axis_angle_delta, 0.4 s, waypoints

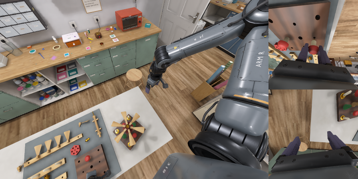R 370 -385 297, 0 0 -100, 0 100 0, 94. L 255 289 95, 21 37 -90, -86 50 0, 34. Base. Camera 209 -47 861, 37 -35 -86, -69 -72 0

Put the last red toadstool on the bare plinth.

left position: 0.0 0.0 -1.0; rotation: -0.29 0.23 -0.93 0.1; gripper: 0.0
base: 0.0 0.0 0.0
